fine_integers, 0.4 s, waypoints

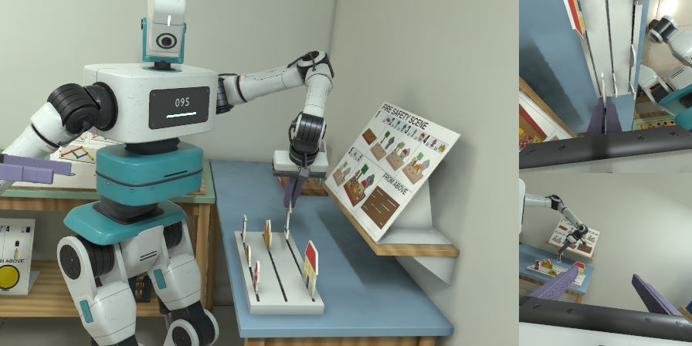R 276 -421 344, 70 71 -7, 71 -68 21, 128. L 388 175 181, -34 34 -88, -69 -72 -1, 4. Base. Camera 1070 -884 639, -57 77 -29, 78 62 9
27601,-42128,34412,-17947,-9866,-18321,12800,38793,17468,18102,-26625,10667,6796,444,0,0,0

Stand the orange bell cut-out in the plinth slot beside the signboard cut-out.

27603,-42114,34411,-17985,-9853,-18331,12800,31455,32218,17088,-28302,11223,2877,40,-1,1,2
